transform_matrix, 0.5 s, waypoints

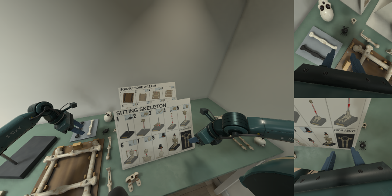R 346 -328 137, 42 11 -90, 30 -95 2, 48. L 570 253 112, 14 -40 -90, -94 -34 1, 48. Base. Camera 115 -22 570, 81 -21 -55, -25 -97 0
right matrix: 0.859 0.298 0.416 0.346 0.276 -0.954 0.115 -0.328 0.431 0.016 -0.902 0.137; gripper: 0.048
left matrix: 0.314 -0.939 0.143 0.570 -0.847 -0.345 -0.404 0.253 0.428 0.005 -0.904 0.112; gripper: 0.048
base: 0.000 0.000 0.000

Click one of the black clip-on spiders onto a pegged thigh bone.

left matrix: 0.314 -0.939 0.143 0.571 -0.848 -0.345 -0.403 0.253 0.428 0.006 -0.904 0.112
base: 0.035 -0.073 -0.001
